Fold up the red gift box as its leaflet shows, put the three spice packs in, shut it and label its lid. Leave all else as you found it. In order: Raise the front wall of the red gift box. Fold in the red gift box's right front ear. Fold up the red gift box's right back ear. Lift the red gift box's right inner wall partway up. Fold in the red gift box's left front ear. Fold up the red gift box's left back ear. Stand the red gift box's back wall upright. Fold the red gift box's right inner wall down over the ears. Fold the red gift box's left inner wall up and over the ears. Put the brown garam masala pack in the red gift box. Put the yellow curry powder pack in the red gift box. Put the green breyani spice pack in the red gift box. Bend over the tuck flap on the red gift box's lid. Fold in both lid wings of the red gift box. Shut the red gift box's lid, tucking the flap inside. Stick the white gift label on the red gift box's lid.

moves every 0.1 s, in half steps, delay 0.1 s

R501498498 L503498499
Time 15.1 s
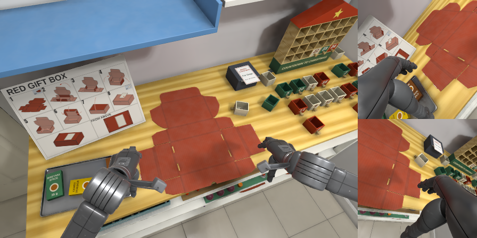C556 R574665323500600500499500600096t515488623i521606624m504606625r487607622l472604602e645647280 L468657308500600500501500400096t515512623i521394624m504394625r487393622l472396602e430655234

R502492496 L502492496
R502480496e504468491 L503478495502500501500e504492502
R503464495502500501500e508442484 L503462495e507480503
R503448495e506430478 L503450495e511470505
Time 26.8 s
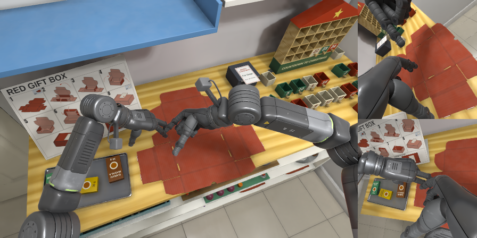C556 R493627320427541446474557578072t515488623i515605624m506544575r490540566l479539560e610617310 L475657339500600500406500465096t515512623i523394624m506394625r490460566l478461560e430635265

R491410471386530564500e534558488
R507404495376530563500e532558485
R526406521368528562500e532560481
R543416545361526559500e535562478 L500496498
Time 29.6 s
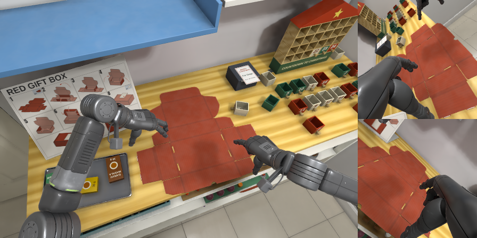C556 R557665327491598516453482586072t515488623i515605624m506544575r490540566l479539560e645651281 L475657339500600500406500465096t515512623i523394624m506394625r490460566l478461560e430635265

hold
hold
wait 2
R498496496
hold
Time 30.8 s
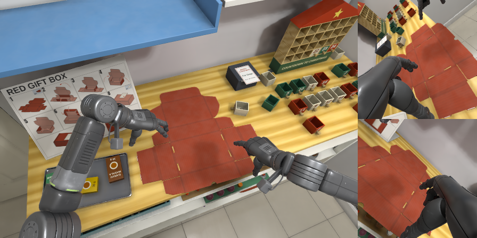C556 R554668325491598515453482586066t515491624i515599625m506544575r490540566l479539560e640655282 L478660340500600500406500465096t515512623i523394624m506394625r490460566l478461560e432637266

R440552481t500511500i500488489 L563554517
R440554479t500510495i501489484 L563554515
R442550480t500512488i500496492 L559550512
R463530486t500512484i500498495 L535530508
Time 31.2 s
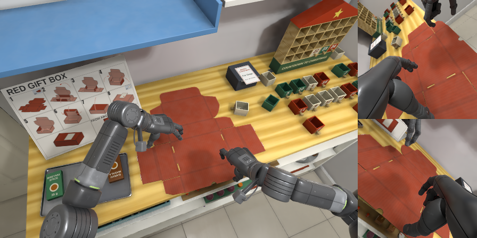C556 R541680322492599515453483586041t516506622i516579611m506544575r490540566l479539560e629665284 L491672344500600499406500465096t515512623i523394624m506394625r490460566l478461560e440642270

Rt500510496i500495498m500500499r500501499l500500499 L514508502
R498498498500502500500t499498501i500498497r500501500l501500500 L500498498
Rt500500496
R500498498500500500500t501500494i500502499
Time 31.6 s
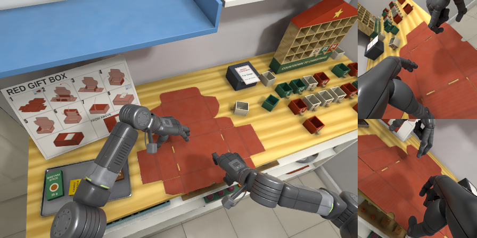C556 R538682321492599515453483587032t515514614i516577608m506544574r490540566l479539559e627666284 L495675345500600500406500465096t515512623i523394624m506394625r490460566l478461560e441643270

Rm500500501
R500498498t500500498
L498498498
hold
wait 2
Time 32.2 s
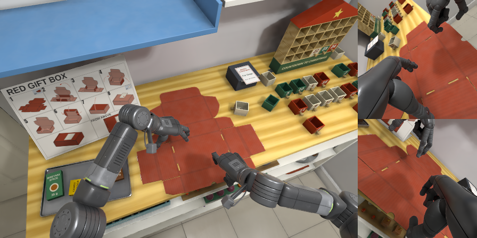C556 R538682321492599515453483587031t516515607i516578607m506544575r490541566l479539560e628666283 L494675345500600500406500465096t515512623i523394624m506394625r490460566l478461560e441643270

R501504494 L509532507504500502500
R501510492 L521568514506500503500
R501516490 L526586517506500503500
R503514492 L526578517508500503500
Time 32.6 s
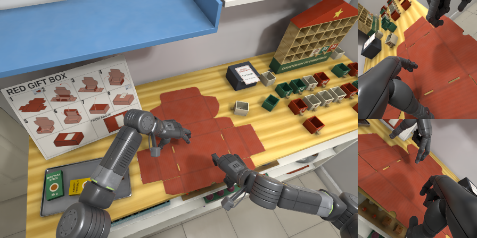C556 R538685320492599515453483587031t516515607i516578607m506544575r490541566l479539560e628667282 L498686348499600502406500465096t515512623i523394624m506394625r490460566l478461560e445648271

R503514490 L517556510
R501514490 L506536503
R499514490 L498520500
R501514490 L498516496
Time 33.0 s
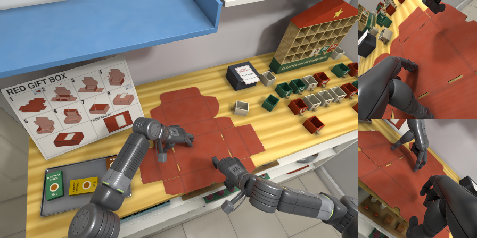C556 R539688318492599515453483587031t516515607i516578607m506544575r490541566l479539560e629669280 L500695349498600505406500465096t515512623i523394624m506394625r490460566l478461560e448651270

R501514490 L501512488e491504493
R501514492 L504512478
R501514492 L507510473m502500501
R503514490 L507510471
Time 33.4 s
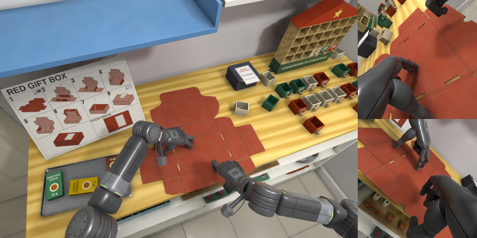C556 R539691316492599515453483587031t516515607i516578607m506544575r490541566l479539560e630670278 L500696347499600506407502464096t514512623i523394624m504392624r490460566l478461560e446652268

R501512490 L507508471
R501512490 L505508472t502500500m504503501
R501514490 L502508484
R501514492 L498510498m504505502
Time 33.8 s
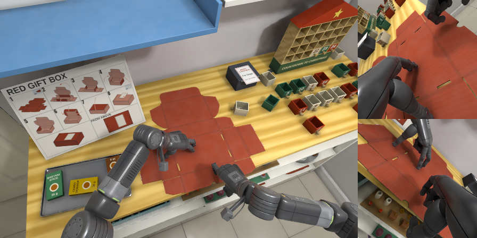C556 R539694315492599515453483587031t516515607i516578607m506544575r490541566l479539560e631671276 L502696344499600507407502465096t514513623i523394624m505391624r490460566l478461560e444654266

R501508494 L498520502t502499501
L496528500m503506502
L496530496
Lm500506502
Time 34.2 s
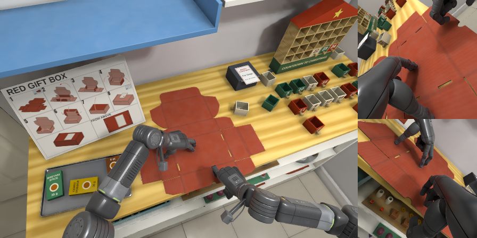C556 R539695313492598515453483587031t516515607i516578607m506544575r490541566l479539560e631671275 L502696344500600507406503465096t516514622i523394624m508392625r490460566l478461560e444654267

hold
Lt500496501
hold
Lt500495502m500506503
R500500504 Lt500494502m499506503
R499500506
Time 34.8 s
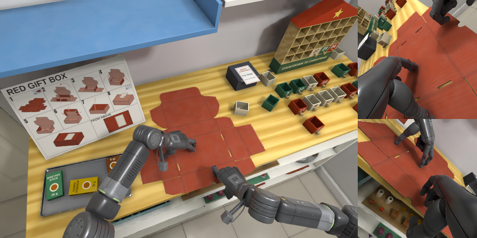C556 R539695314492598515453483587031t516515607i516578607m506544575r490541566l479539560e631671275 L502696344501600507406503465096t516515622i523394624m508393625r490460566l478461560e444654267

R499500508 Lt500493502
Lm499507503
Lt500493502
hold
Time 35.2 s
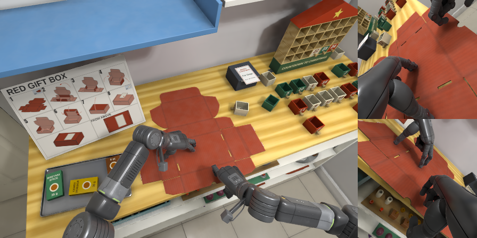C556 R539696314492598515453483587031t516515607i516578607m506544575r490541566l479539560e631671275 L502696344501600507406503465096t515514622i523394624m507392625r490460566l478461560e444654267

Lt500492502m499508502
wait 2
Lt501491503m499509503
hold
Lt501490503
R500504504
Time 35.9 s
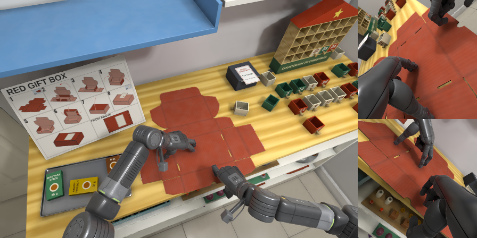C556 R539695314492598515453483587031t516515607i516578607m506544575r490541566l479539560e631671275 L502696344501600507406503465096t515513623i523394624m506392625r490460566l478461560e444654267

R496524520e498498502
R490544539e494500503 Lm499510502
R489536545 Lt501490502
R490514539
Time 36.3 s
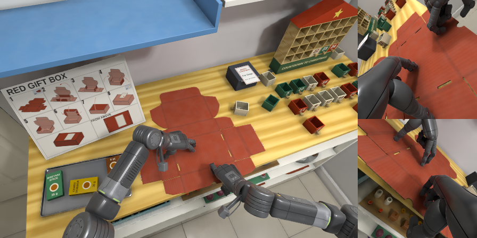C556 R538701320492598516453482586030t516515607i516576606m506544575r490541566l479539560e630671276 L502696344501600507406503465096t515513623i523394624m506392625r490460566l478461560e444654267

R495496526
R498480514i499504503 Lt501491502m500511502
R499468510t499502499 Lt501493502m500511503
R497460510 Lt501494501m500512503
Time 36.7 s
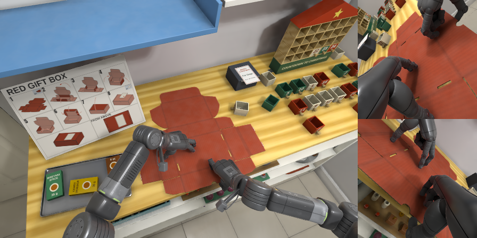C556 R537698322492599515453483587034t517513608i516579608m506544575r490541566l479539560e629670278 L502696344500600507406503465096t515513622i523394624m506392625r490460566l478461560e445654267

R496458514t498503499i500499500
R496458518t498504498i500499499
R493458525 Lt500495501
R490456535t498504497 Lm500513503
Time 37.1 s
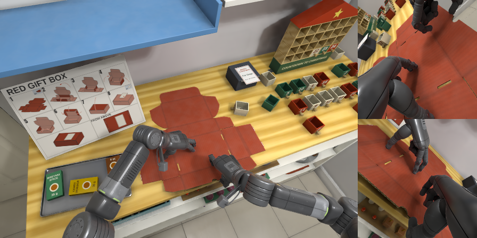C556 R537691324492599515453483587033t516514608i516578607m506544575r490541566l479539560e627668282 L502696344500600507406503465096t515513622i523394624m506392625r490460566l478461560e444654267

R487458547t498505497
R484468557 Lm500513503
R483482567
R480498570 Lt501495501m500513502
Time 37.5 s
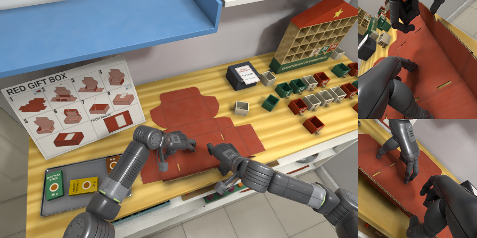C556 R534684333492599515453483587029t515518606i516578607m506544575r490541566l479539560e622665288 L502696344500600508406503465096t515513622i523394624m506393625r490460566l478461560e445654267

R483512567e478490520
R483520561t499500499 Lm500514502
R487528549t500499500
R490530537 Lm500514503
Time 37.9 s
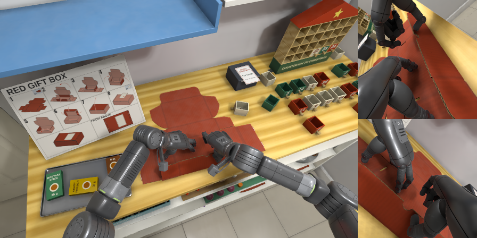C556 R530687345492599515453483587028t515518606i516578607m506544575r490541566l479539560e617664291 L502696344500600507406503465096t515513622i523394624m506393625r490460566l478461560e445654267

R495522524t500498500 Lt500494501
R499512510t500498500
R505494487t500498500
R512476465t500498500
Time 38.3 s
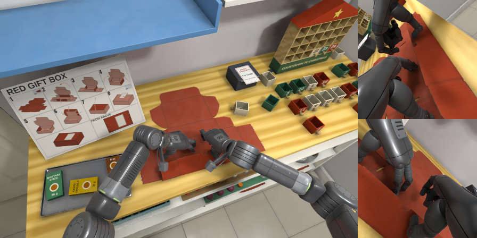C556 R530688346492599515453483587029t515517607i516578607m506544575r490541566l479539560e617664291 L502696344500600507406503465096t515513622i523394624m506393625r490460566l478461560e445654267

R518470442t500498500
R522478430t500498500 Lm500515503
R519486436
R513484451
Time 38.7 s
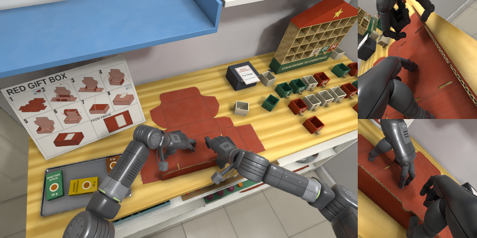C556 R534683334492598516453482587031t516515607i516578607m506544575r490541566l479539560e622665288 L502696344500600507406503465096t515513622i523394624m506393625r490460566l478461560e445654267

R507472475t500501500e507488507 Lt500495501
R501460494e498480518
R498468502
R498486504
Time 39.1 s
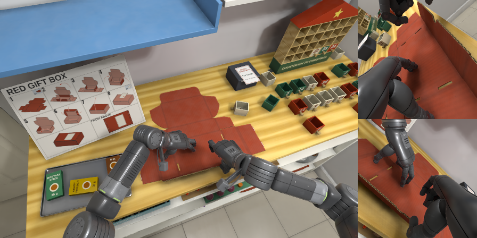C556 R535677331492598516453482587031t516516607i516578607m506544575r490541566l479539560e623663290 L502696344501600507406503465096t515513622i523394624m507394625r490460566l478461560e445654267

hold
hold
Lt499495501
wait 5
R508500501498486498500t499494508i499506509 Lm499514502
R516498500498470498500t500490514i499511517
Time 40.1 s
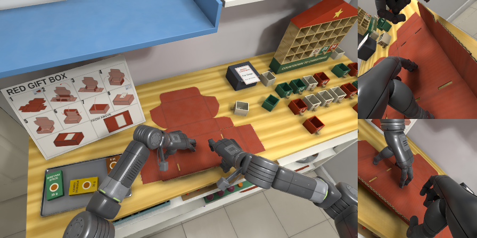C556 R535677330492599515452483586031t516516608i516579608m506544575r490541566l479539560e624662290 L502696344501600507406503465096t515513622i523394624m507394625r490460566l478461560e445654267

R522498498498462498500t500485515i500514515
R522498498498462498500t501485509i500514507
R520498498498462498500
R520498500498462498500
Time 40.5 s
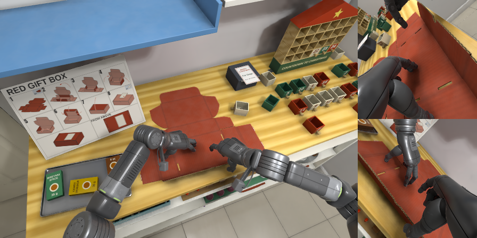C556 R539676330491599512434485573055t516500624i515595625m506544575r490541566l479539560e632658288 L502696344500600507406503465096t515513622i523394624m506394625r490460566l478461560e445654267

R520500498498462498500t499498500
R520498498498462498500
R520498498498462496500t499499500
R520498500498462496500
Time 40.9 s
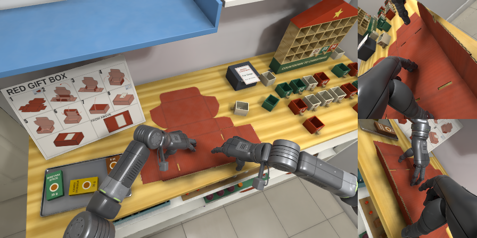C556 R544676329490599509416486552062t515495624i515600625m506544575r490541566l479539560e639652286 L502696344500600507406503465096t515513622i523394624m506394625r490460566l478461560e445654267

R518500498498462498500 Lm500513503
R518500498498462498500
R520498498498462496500
R520498500498462496500
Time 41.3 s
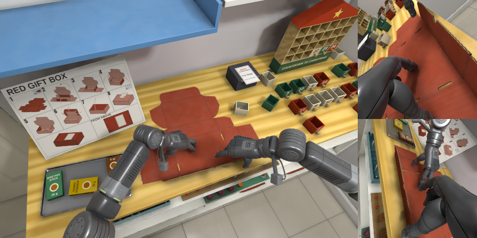C556 R549676328490599505404489525063t515494624i515600625m506544575r490541566l479539560e643648285 L502696344501600507406503465096t515513622i523394624m506394625r490460566l478461560e445654267

R518498500498462498500 Lm500513502
R518498498496462498500
R518498498498462498500
R518498498498462496500
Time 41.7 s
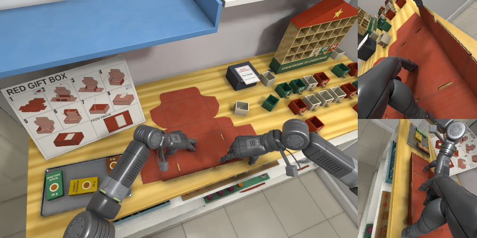C556 R553675327491600501400491498063t515494624i515600625m506544575r490541566l479539560e642647287 L502696344501600507406503465096t515513622i523394624m506394625r490460566l478461560e445654267

R518502498498462496500 Lm501512503
R518512500498464496500
R512546501498472498500
R503572508498484498500
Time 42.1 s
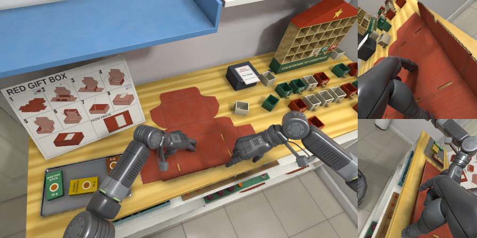C556 R557677326493600499404493472063t515494624i515600625m506544575r490541566l479539560e639648289 L502696344501600507406503465096t515513622i523394624m507394625r490460566l478461560e445654267

R493556527500494498500
R487520547500496500500e465500526 Lm500512502
R487502545500484500500
R490500533500470500500
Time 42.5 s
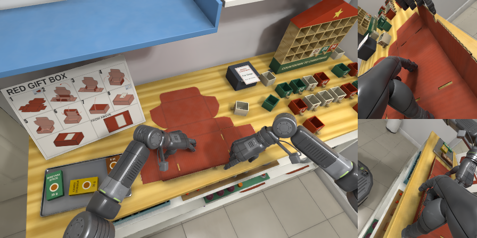C556 R556686332493600498406493466063t516494625i515600625m506544575r490541566l479539560e633649292 L502696344500600507406503465096t515513622i523394624m507394625r490460566l478461560e445654267

R492502519500468500500
R493500513500474500500
Lm499512503
Rt498500500
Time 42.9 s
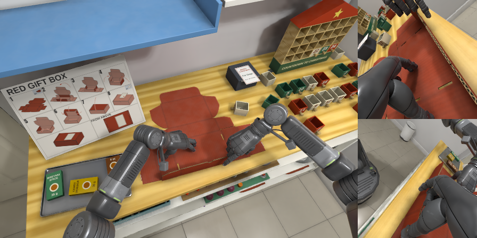C556 R555686336494600497415493448063t516494624i515600625m506544575r490541566l479539560e626649297 L502696344500600507406503465096t515513622i523394624m507394625r490460566l478461560e445654267

Rt498501500
hold
Rt498502500 Lm500511502
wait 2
R495500506500490500500t497501500
R491500509500480500500
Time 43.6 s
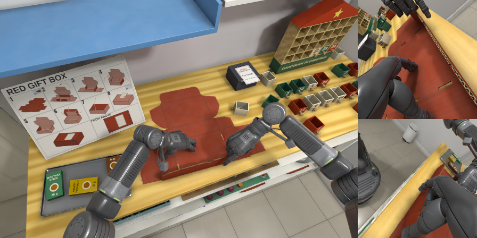C556 R555686336494600497415493447063t516494624i515600625m506544575r490541566l479539560e625649297 L502696344500600507406503465096t515513622i523394624m506394625r490460566l478461560e445654267

R481500512500470500500
R473500511500466498500
R465500506500468498500
R460500502500474500500
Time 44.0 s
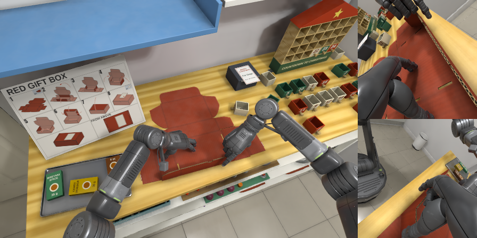C556 R552686337495600496426493433063t515494624i515600625m506544575r490541566l479539560e618648301 L502696344500600507406503465096t515513622i523394624m506394625r490460566l478461560e445654267

R454498495t499502501
R451500487500500500500 Lm499511503
R452500481500514498500 Lt499495501
R454500477500526500500
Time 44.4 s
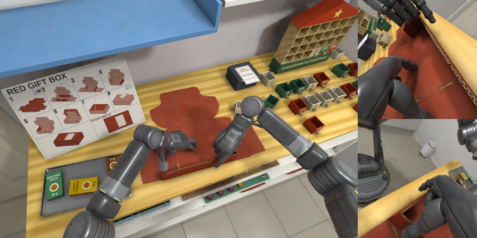C556 R542686336495600496433493426063t514494625i515600625m506544575r490541566l479539560e610648303 L502696344500600507406503465096t515513622i523394624m506394625r490460566l478461560e445654267

R462500476500536500500
R472500477500538500500e534514484
R482500482500532500500t500501500
R491500487500524500500t501501500
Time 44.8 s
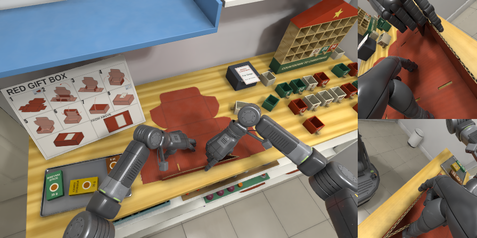C556 R536686330495600497417494444062t513494625i515599625m506544575r490541566l479539560e615651300 L502696344501600507406503465096t515513622i523394624m506394625r490460566l478461560e445654267

R495500493498514502500
R498500502498504502500t502502500
R503500508500490500500 Lm500510502
R506498515500478500500t504502500i499501500
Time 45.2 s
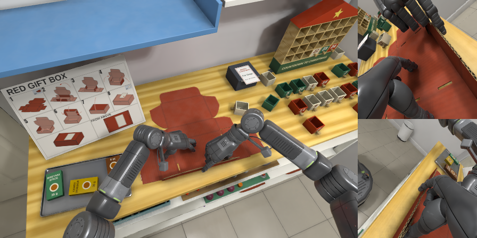C556 R535686329494600497413493450062t512494624i515599625m506544575r490541566l479539560e616652300 L502696344501600507406503465096t515513622i523394624m506394625r490460566l478461560e444654267

R510498519500474500500t503501500
R514500522500472500500t503500500
R529500525500466498500
R547502531498466498500t502499500
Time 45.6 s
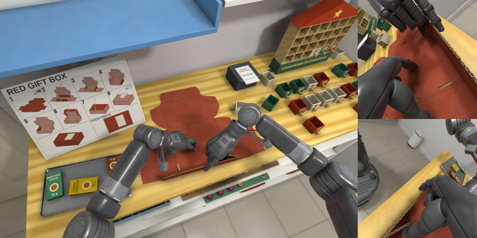C556 R538686333494600496425493434062t516496624i515601625m506544575r490541566l479539560e611649303 L502696344500600507406503465096t515512622i523394624m506393625r490460566l478461560e445654267

R555500528498480500500t500499500i500498501
R556498520500496500500t499499500
R541476513i500496501
R520454504500504498500 Lm499511503
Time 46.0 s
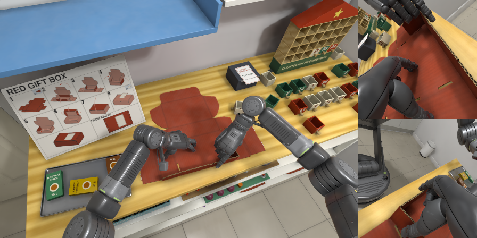C556 R549686337495600495433493426063t516495624i515600625m506544575r490541566l479539560e614647303 L502696344500600507406503465096t515513622i523394624m506394625r490460566l478461560e445654267

R504440502500506500500t499500500
R502444502e511474505
R502466500i500501499
R500486500
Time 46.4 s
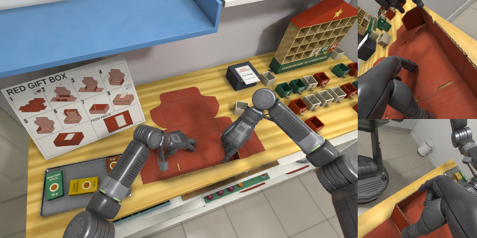C556 R551674338495600496431493428062t515494624i515598626m506544575r490541566l479539560e616642304 L502696344500600507406503465096t515512622i523394624m506393625r490460566l478461560e445654267

Ri500502500
hold
hold
hold
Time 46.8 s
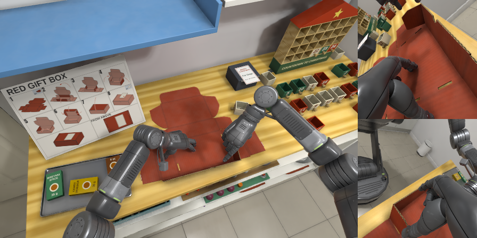C556 R551674338495600496431493428063t515494624i515600625m506544575r490541566l479539560e616642304 L502696344500600507406503465096t515512622i523394624m506394625r490460566l478461560e445654267

hold
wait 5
R504502523502516502500t500502500i500501499
R507504545506532505500t500507500i500496500
R510506553507540507500t500510498i500491500
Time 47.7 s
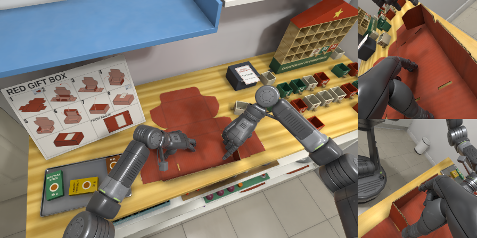C556 R551674342493600498424493436058t515497624i515596626m506544575r490541566l479539560e617642304 L502696344500600507406503465096t515512622i523394624m506394625r490460566l478461560e445654267

R508506553507538507500t500512492
R508508553507538507500t500513484i500496497
R506506553507538509500t500510485i500494490
R508506553507538509500t500504492i501489483
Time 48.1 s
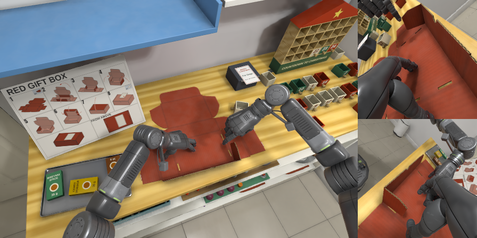C556 R553675353488599506409491459037t516514610i515587623m506544575r490541566l479539560e621643302 L502696344500600507406503465096t515512622i523394624m506394625r490460566l478461560e445654267

R507506551507538507500t500502499i501493495m500500499
R507506551507538507500t501509498i501493502m500500497r500500498l500500498 Lm500510502
R506508553507538507500t500500498i500499494m500499500r500499500l500499500
R508512557507538507500t500502500i500497496m500499500r500500499l500500499
